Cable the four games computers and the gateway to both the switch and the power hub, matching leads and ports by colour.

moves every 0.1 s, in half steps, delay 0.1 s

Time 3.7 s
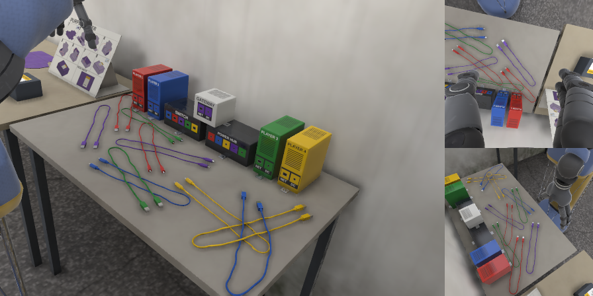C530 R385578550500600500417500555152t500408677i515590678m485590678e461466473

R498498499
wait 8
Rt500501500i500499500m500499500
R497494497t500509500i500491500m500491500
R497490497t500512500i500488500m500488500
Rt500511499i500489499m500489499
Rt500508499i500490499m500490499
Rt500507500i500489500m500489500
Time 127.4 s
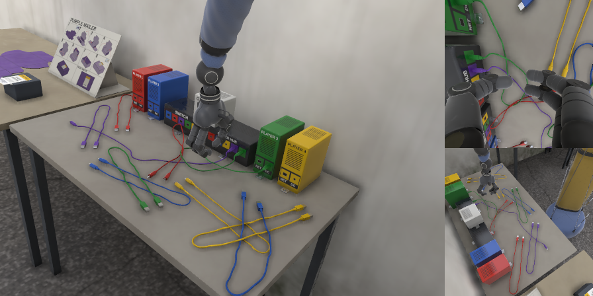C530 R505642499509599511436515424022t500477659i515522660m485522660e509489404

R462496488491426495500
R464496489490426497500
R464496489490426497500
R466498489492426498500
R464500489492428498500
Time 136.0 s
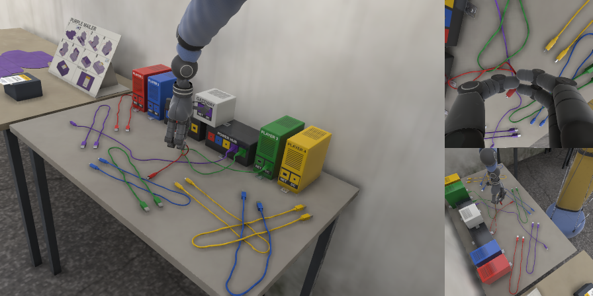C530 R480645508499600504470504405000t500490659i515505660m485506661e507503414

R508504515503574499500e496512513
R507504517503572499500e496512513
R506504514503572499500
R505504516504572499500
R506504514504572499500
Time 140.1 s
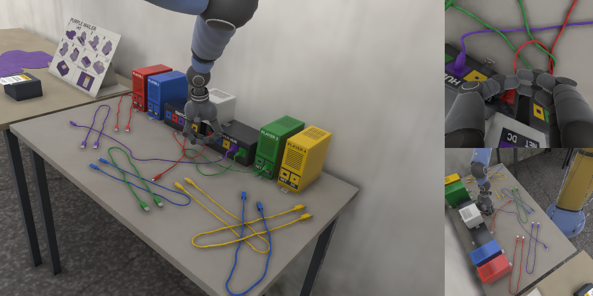C530 R499655534513598516402511517000t500490659i515505660m485507661e501519425

R506494506508500494500
R511494512506502495500t500504498
R514494517t500503498
R514496517
R514496517
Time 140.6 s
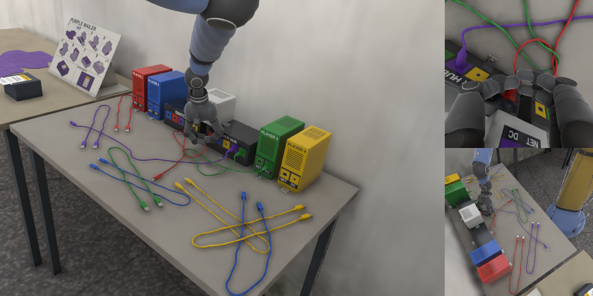C530 R501655536517596520403513518000t500490659i515505660m485509661e502518423

R514496515
R514496515t500504497i500497498m500492497
R514496515
hold
Rt500505497i500495498m500490497
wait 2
R506496508500502500500t500504497i500496498m500491497
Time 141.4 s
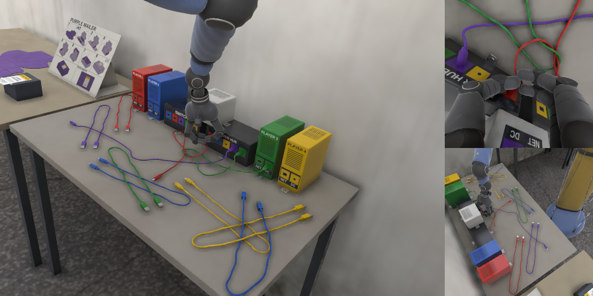C530 R501655536517596521402514518000t500491658i515506659m485511661e502519424

R499496502t500497499i500504499m500499498
R498496499t500488501i500513500m500508499
R498496499t500486501i500516501m500511500
R497494497t500488501i500516502m500512501
R493494496t500495500i500513502
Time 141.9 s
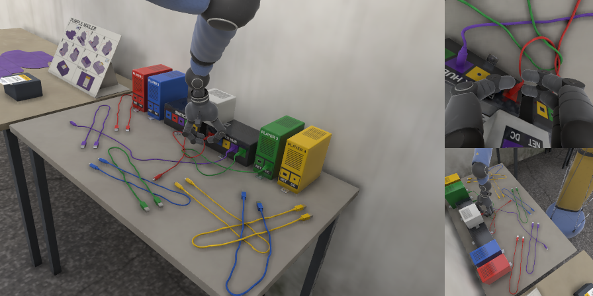C530 R501656536517596521403514518015t500480659i515516659m485518660e502518423

R494494494i500505501m500502500
R494494494i500500501
Ri500497500
hold
hold
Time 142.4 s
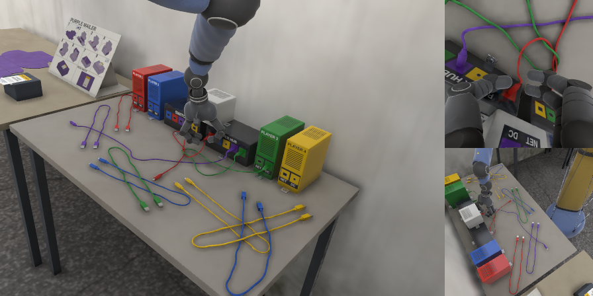C530 R500655535517596521403514518023t500477659i515522660m485522660e502518423

R497492497
R494486494
R488474486497500501500
R479466479494500505500
R468456475493506508500
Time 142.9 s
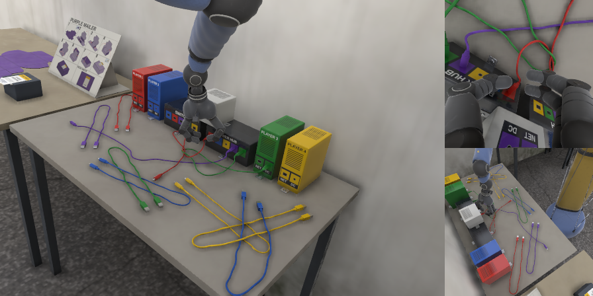C530 R499652533517597520403513518023t500477659i515522660m485522660e503516422

R457454476492516512500
R447458488492530512500
R441470502494544513500
R433480521498556514500
R433486533500566513500e480538544
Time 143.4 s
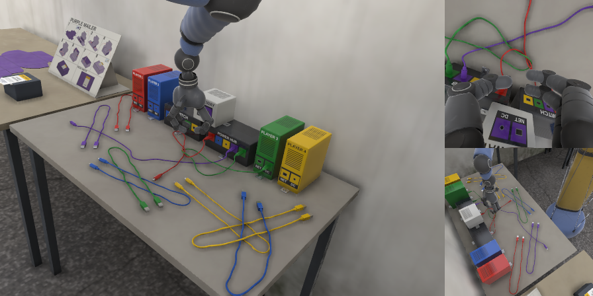C530 R487643531510599512409504541023t500477659i515522660m485522660e503514423

R432490537501570511500e476542549
R434492538501568509500e474544549
R432494535501568509500
R432494535501570509500
R432496537500570508500
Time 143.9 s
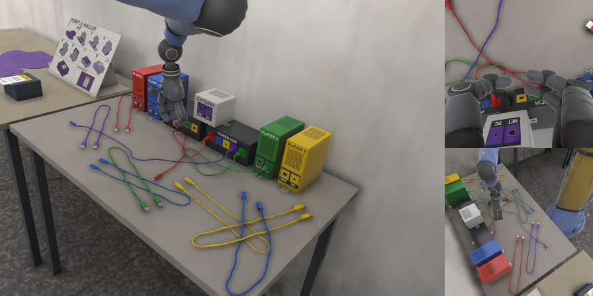C530 R470642541507599509450496586023t500477659i515522660m485522660e498524434

R434498536500568506500e468532555
R432496537500570506500e470510564
R434494538500570506500e471498564
R432496537500570506500e470492568
R434500536498570506500e468492568
